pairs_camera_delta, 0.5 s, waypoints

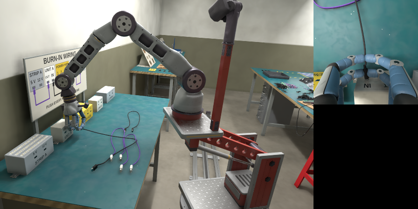R -394 125 1142, 14 94 31, -16 33 -93, 0, tips 18 -7 132, 18 6 133, -18 10 129, -18 -11 130. Base. Camera 570, 6 -94 -34

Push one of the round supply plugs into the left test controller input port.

position x=+9 y=+1 z=-1 rotation rx=+0.0 ry=+0.2 rz=+0.2 thumb thumb_x=+0 thumb_y=+20 thumb_z=-17 index index_x=+0 index_y=-30 index_z=-26 middle middle_x=+0 middle_y=-24 middle_z=-18 ring ring_x=+0 ring_y=+25 ring_z=-19 | base forward=+0 left=+0 turn_left=+0.0
